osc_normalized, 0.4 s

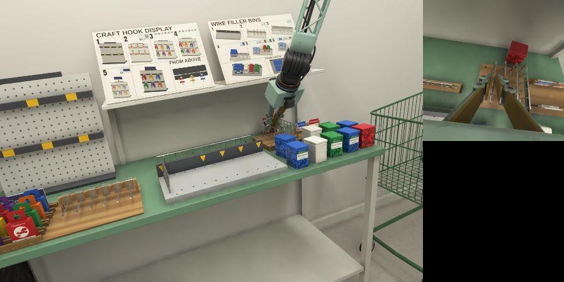R 814 410 89, 58 0 -82, 1 -100 0, 16. Base. Camera -180 981 425, 91 -26 -32, -31 -94 -12

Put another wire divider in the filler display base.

[0.001, 0.001, -0.002, 0.000, 0.000, 0.000, 1.00, 0.000, 0.000, 0.000]
